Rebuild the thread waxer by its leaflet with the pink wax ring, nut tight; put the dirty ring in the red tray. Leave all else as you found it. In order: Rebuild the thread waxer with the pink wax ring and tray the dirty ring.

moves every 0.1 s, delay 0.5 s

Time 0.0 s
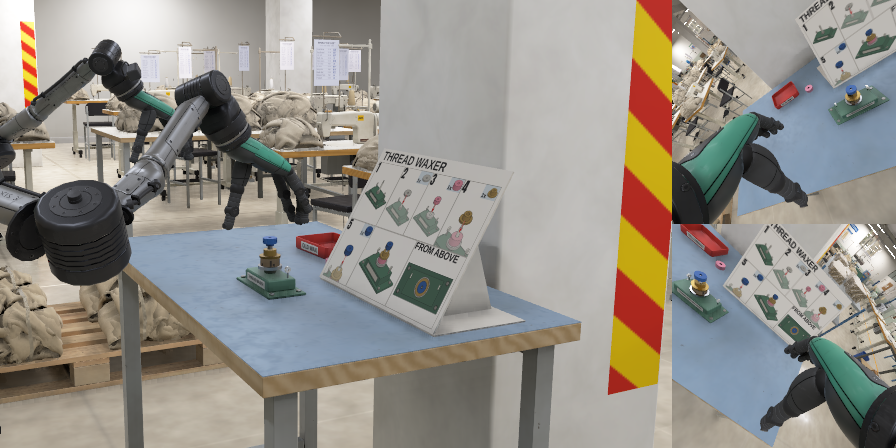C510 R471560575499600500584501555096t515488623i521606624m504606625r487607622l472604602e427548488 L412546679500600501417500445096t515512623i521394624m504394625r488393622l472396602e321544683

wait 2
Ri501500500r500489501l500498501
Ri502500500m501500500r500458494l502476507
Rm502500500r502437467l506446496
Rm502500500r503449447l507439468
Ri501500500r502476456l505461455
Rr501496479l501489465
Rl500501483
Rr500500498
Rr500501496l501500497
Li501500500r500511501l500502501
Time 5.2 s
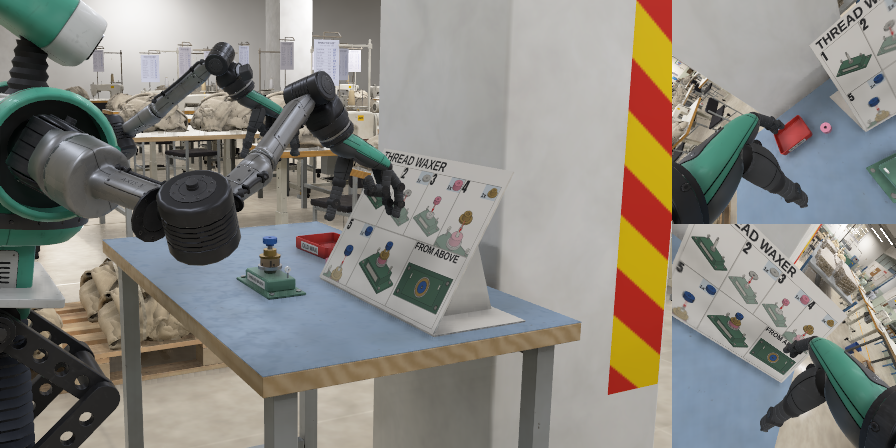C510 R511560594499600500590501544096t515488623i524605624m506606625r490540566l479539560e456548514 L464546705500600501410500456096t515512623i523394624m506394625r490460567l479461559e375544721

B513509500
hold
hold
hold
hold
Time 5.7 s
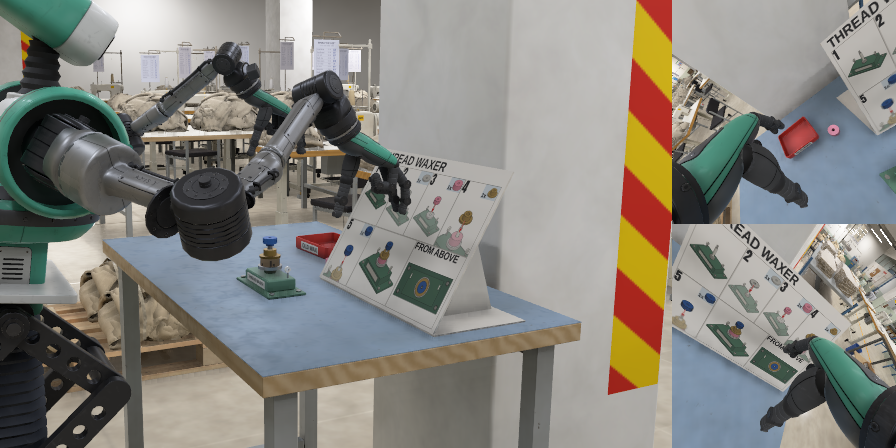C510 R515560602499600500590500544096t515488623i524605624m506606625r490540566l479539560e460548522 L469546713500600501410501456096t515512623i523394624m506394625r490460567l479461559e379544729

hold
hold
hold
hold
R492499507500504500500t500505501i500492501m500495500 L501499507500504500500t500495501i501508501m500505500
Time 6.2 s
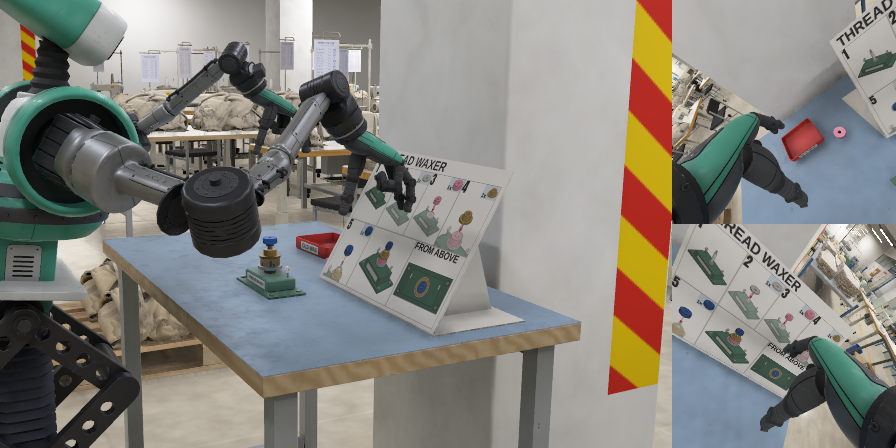C510 R517560605500600500590500544096t515488623i524605624m506606625r490540566l479539560e462548525 L470545715500600501410501456096t515512623i523394624m506394625r490460567l479461559e381543732

R484500517500508499500t500510501i500486501m500489500 L503500517500509500500t500490501i501514501m500511500
R475500526500513499500t500511501i500486501m500488500 L504501526499512500500t500489501i500514501m500512500
R469500532500517500500t500513500i500489500m500488500 L503501528499514500500t500487500i500512500m500512500
R466499535500518500500t500512500i500489500m500488500e518501539 L502500524500512499500t500488500i500511500m500512500
R465499536500518500500t500513500i500489500m500488500e518490540 L502500517500509499500t500487500i500511500m500512500
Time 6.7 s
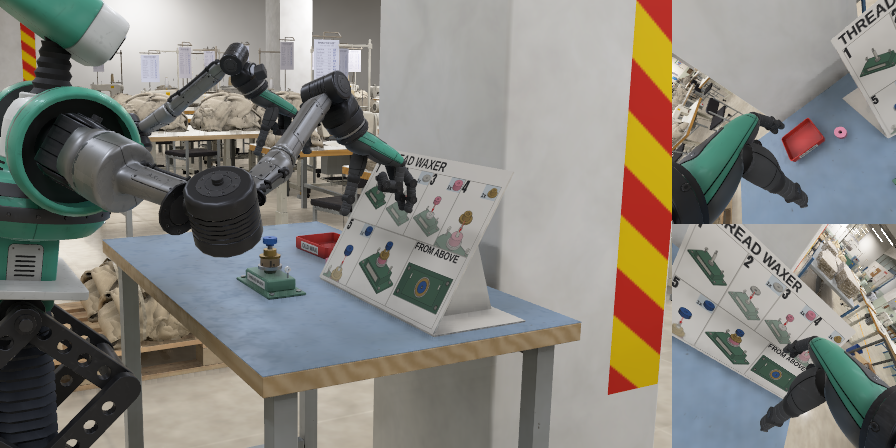C510 R517560605499600500590501544096t515488623i524605624m506606625r490540566l479539560e462548525 L471546716500600501410501456096t515512623i523394624m506394625r490460567l479461559e381543732

R465499535500518501500t500513500i500489500m500488500e517480541 L501500509500505500500t500487500i500510500m500512500
R465500535500518501500t500512500i500495500m500488500e516468541 Lt500490500i500505500m500510500
R465500536500518501500i500495500m500495500e512452541 Lt500497500i500504500m500505500
R465500535500518501500t500502500i500497500m500495500e506443542 Lt500498500m500503500
R465499534500519500500t500498500i500499500m500499500e499444545 Lt500498500i500503500m500502500
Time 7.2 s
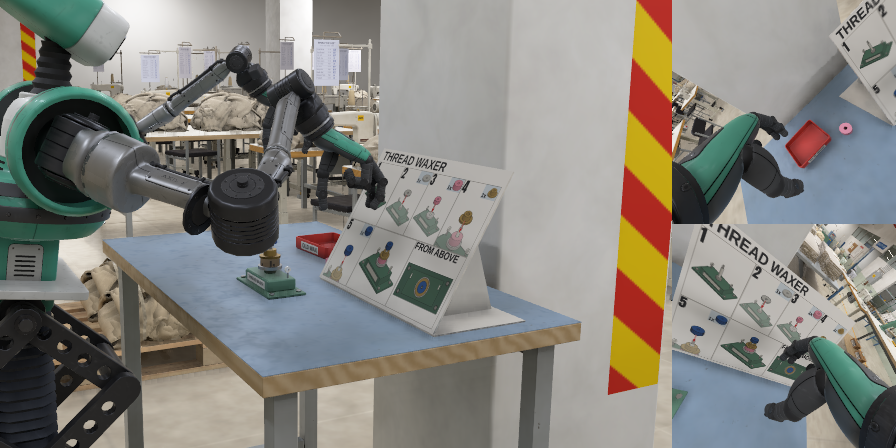C510 R504560620500600501598500520069t515504624i524586626m506590625r490540566l479539560e469550538 L473546728500600500403500476068t515496624i524414626m506411625r490460567l479461559e378544733

R466501533500519500500t500507499i500495499m500494499r500500499l500500499e493454549 Lt500488498i499507499m500507498r500500498l500499498
R469506532500517500500t500501500i500499500m500499500r500500499e489468550 Lt500498500i500501500m500501500r500499499l500499500
R472514529500515501500t500507499i500496499m500497499e488480544 Lt500502500i500498500m500499500l500500501
R479522521500511501500t500498500i500501500m500502500r500500501e489488534 Lt500505501r500500501
R488528512500507501500i500501500r500500501l500500501e492491521
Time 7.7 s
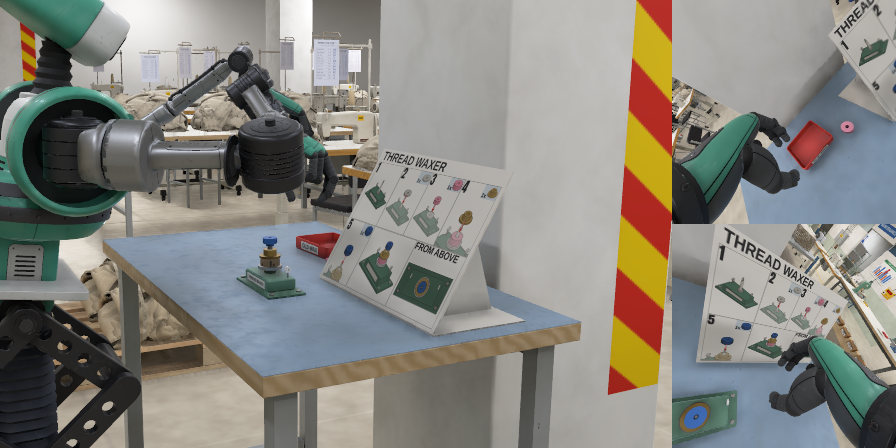C510 R485560639500600501599500486041t515519624i524575626m506576625r490540566l479539560e476530561 L473546730500600500402500480045t515484624i524424626m506424625r490460567l479461559e378543733

R495527505e494493510
R498520501501504500500e494491508
R499512499501523500500e486481518
R500505499500544500500e479478528
R501500501500554500500e479486531
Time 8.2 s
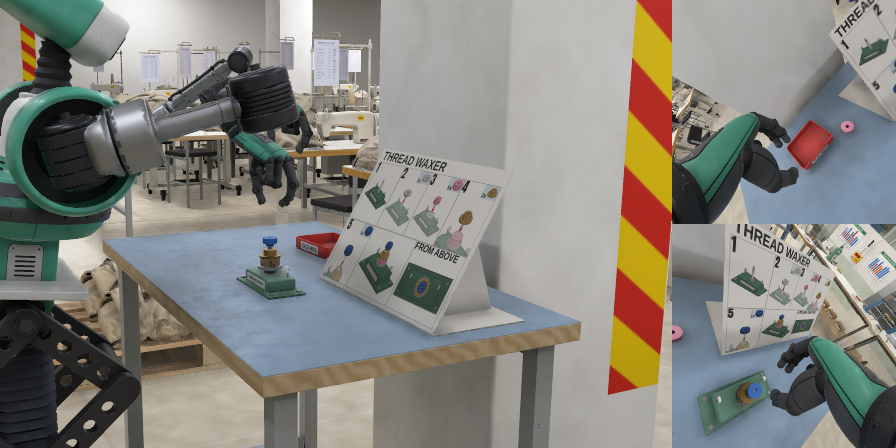C510 R469566655500600499591499458033t515523624i524571625m506572625r490540566l479539559e471514585 L473546730500600500402500480040t515481624i524426625m506426625r490460566l479461559e378544733

R500501501500555500500
R500500500501555500500
R500502499501555501500e502516508
R501502499500555501500
R500502499500555500500
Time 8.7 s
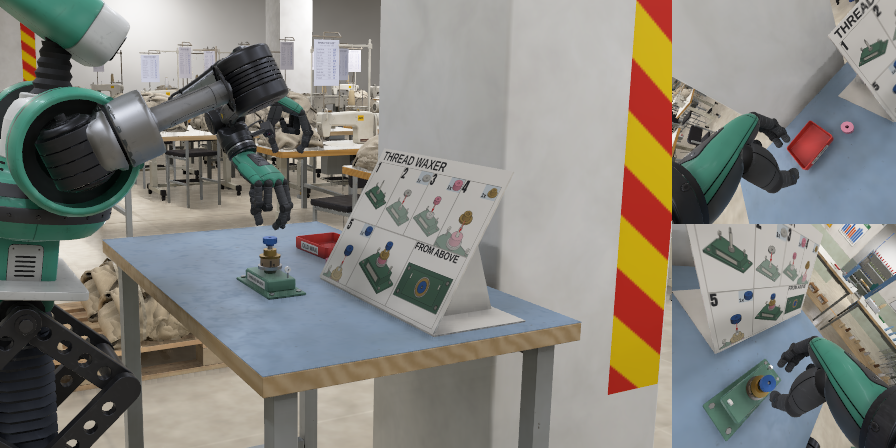C510 R468576656500600500569500428038t515520624i524573625m506574625r490540567l479539560e464506595 L473546730500600500402500480041t515482624i524425625m506425625r490460566l479461560e378543733

R500502499500555500500
R500501499501556501500
R500501499501556501500
R500502499501551500500
R500501499501532500500
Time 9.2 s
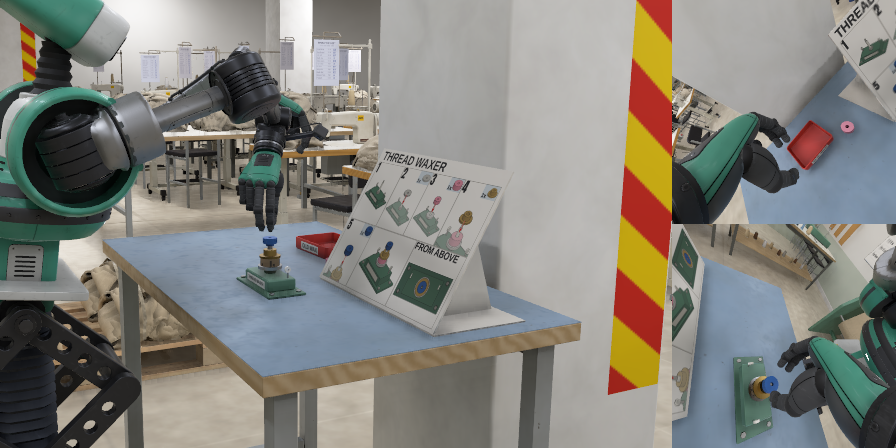C510 R468576657500600500473500404038t515520624i524573625m506574625r490540567l479539560e462511603 L473546730500600500402500480041t515482624i524425625m506425625r490460566l479461560e378544733

R499499499501512501500
hold
hold
hold
hold
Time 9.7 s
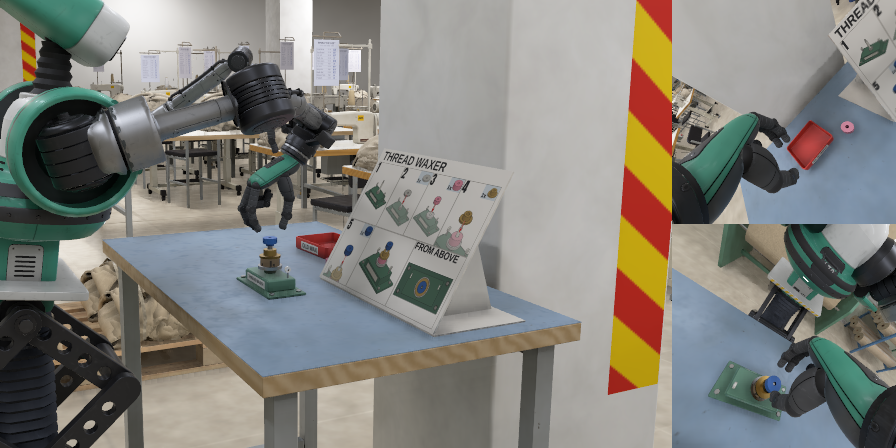C510 R468577657501600500404500473038t515520624i524573625m506574625r490540567l479539560e469514590 L473546730500600500402500480041t515482624i524425625m506425625r490460566l479461560e378544733

R501507502500499499500
R501513505t500502500i500498500m500498500
R501517504t500507500i500492500m500492500
R501516502t500504500i500498500m500499500r500500499
R500510500t502522495i499490498m500491497r500500498l500500498
